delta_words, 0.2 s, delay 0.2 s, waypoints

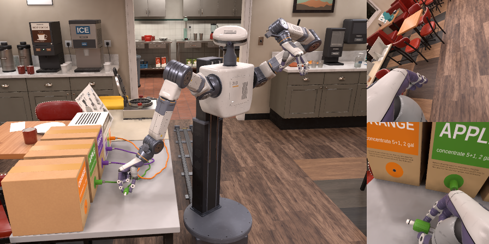R -240 700 1146, -2 87 -50, -100 0 3, 7, tips 16 31 124, 16 62 125, 6 44 64, -10 41 57, -22 41 51. L 512 265 1487, 0 100 0, -63 0 78, 96, tips 15 12 123, 21 -106 124, 4 -106 125, -13 -107 122, -28 -104 102. Base. Camera 739, 0 33 94, 100 0 0

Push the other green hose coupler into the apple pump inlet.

R left 10 up 60 away 70 cw 15 close 7t501513496i501487496m500501499r500502499l500500500 L right 1 away 1 B500500500
